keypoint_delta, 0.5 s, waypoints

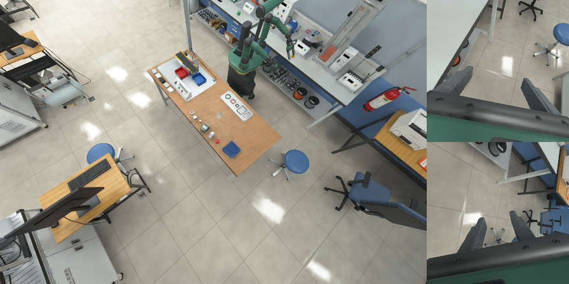R 878 1419 1458, 68 70 -23, 66 -72 -23, 49. L 1105 1370 1733, 49 74 -46, -68 -1 -73, 99. Base. Camera 2434, 4 94 34, 100 -4 0

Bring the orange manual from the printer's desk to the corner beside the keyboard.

R501501499500499500500500500 L501501499500499500500499500 B614495492
